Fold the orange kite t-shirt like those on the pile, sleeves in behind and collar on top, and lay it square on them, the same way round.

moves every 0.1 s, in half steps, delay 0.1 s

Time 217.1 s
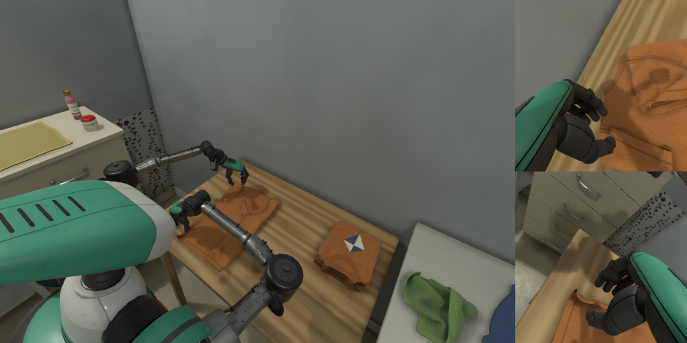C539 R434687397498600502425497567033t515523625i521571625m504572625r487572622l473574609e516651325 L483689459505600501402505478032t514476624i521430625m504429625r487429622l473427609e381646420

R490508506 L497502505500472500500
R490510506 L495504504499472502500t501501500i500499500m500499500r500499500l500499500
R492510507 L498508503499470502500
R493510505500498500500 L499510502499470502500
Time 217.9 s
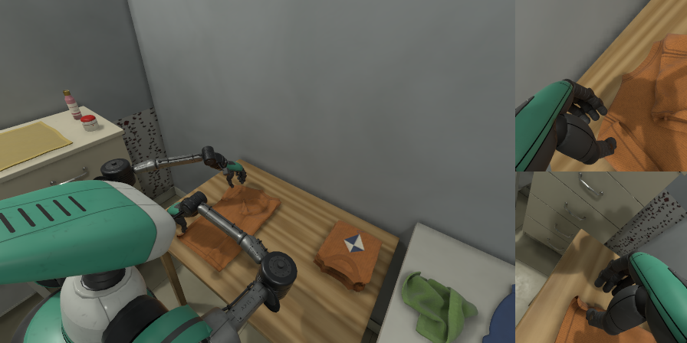C539 R431692399498600502425497566032t515523625i521571625m504571625r487571622l473573609e514653328 L482692462504600502419504442035t515478624i521428625m504428625r487428622l473426609e379645421

L502506501500484500500
L500500500
hold
R500500500
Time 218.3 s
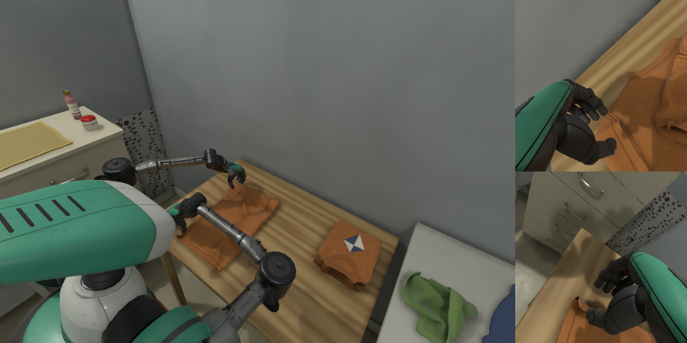C539 R431693399498600502425497566031t515524625i521570625m504570625r487570622l473572609e513654328 L482693462503600502427504432035t515478624i521428625m504428625r487428622l473426609e381644420

R501502498 L500502500
R504510497 L500508500
R504518497 L500516500
R505522496 L500520500
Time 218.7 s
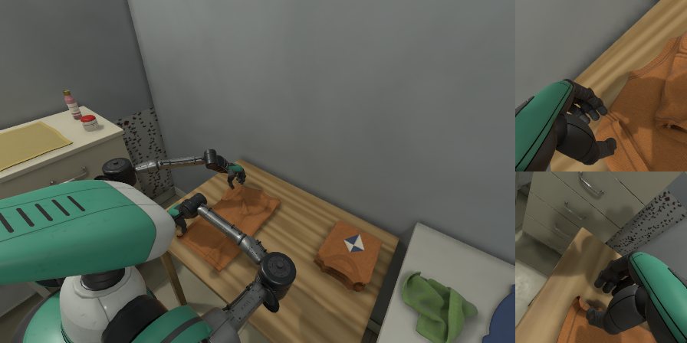C539 R431694399498600502425497566031t515524625i521570625m504570625r487570622l473572609e513654328 L482694462503600502427504432035t515478624i521428625m504428625r487428622l473426609e381644420

R505520496 L500518500
R504518497 L500514500
R502514497e505502496 L500514500
R502510497e505500496 L499510502
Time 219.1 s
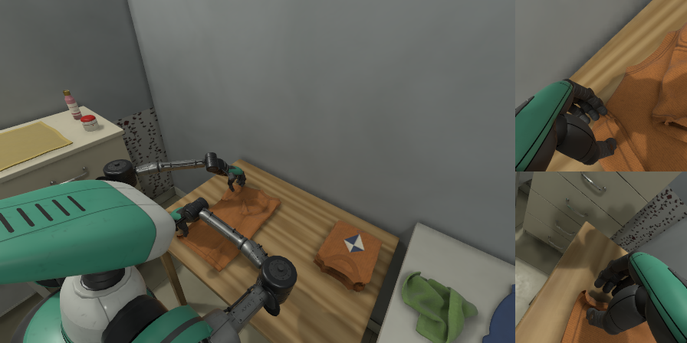C539 R432698398498600502425497566031t515524625i521570625m504570625r487570622l473572609e514656326 L482698462503600502427504432035t515478624i521428625m504428625r487428622l473426609e381646420

R501506498e502500497 L499506502
R501502498e501500498
L501500498
hold
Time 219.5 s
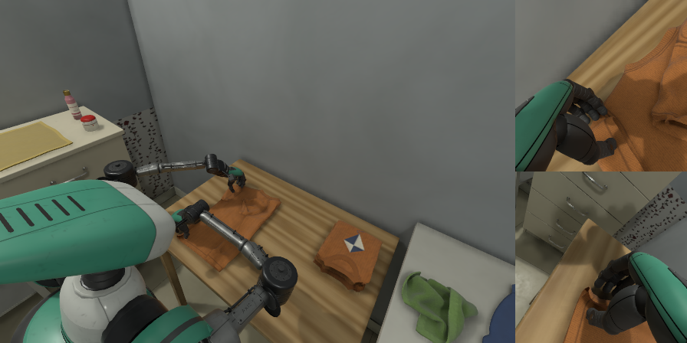C539 R432700398498600502425497566031t515524625i521570625m504570625r487570622l473572609e515656326 L482700462503600502427504432035t515478624i521428625m504428625r487428622l473426609e381647420

hold
L500498500
Rt500501500r500499500l500499500 Lt500499500r500502500l500502500
Rt500505499i500498500m500499500 L502498501t500495499i500502499m500502499r500506500l500506500
R501500498t500503500m500498500r500498500l500498500 Lt500498500i500502500m500503500r500503500l500502500
Rt500504499m500499500r500498500l500498500 L501500503t500495499i500502500m500501500r500504500l500503500
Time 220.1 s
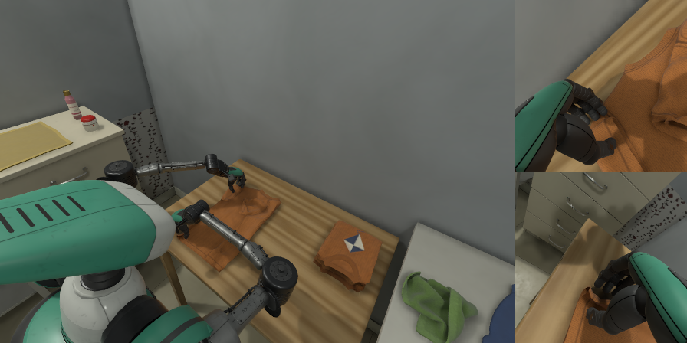C539 R432700398498600502425497566029t515525624i521569625m504570625r487570622l473572609e515656326 L482700462503600502427504432033t515477624i521429625m504429625r487430622l472428609e381647420

Rt501511498i500495499m500497500r500497500l500497500 L503500504t501488497i500506499m500503499l500502500
Rt500499500i500499500m500499500 Lt500498500i500503500m500503500r500501500l500501500
Rt500506498i500496499m500498499r500497500l500496500 L502498501t500497500i500502500m500502500r500502500l500503500
Rt499497501i500500501m500498500l500498500 L502498501t501489497i500506499m500504499r500503500l500503500
